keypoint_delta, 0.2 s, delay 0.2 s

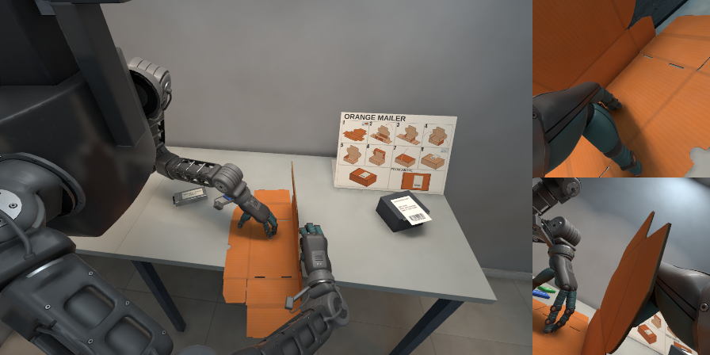R 92 634 465, -10 54 84, 3 -84 54, 11, tips 16 34 124, 21 60 126, 4 60 125, -12 60 122. L -53 734 567, -11 99 3, -96 -11 27, 96, tips 15 10 124, 21 -101 126, 5 -104 125, -13 -104 122. Base. Camera 1607, -2 66 75, 100 2 0

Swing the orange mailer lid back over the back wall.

R484499510506504496502520488t500505498i500495498m500498499r500500500 L500506499494495502493501501t500500500i500498499m501501501r500500500 B500500500
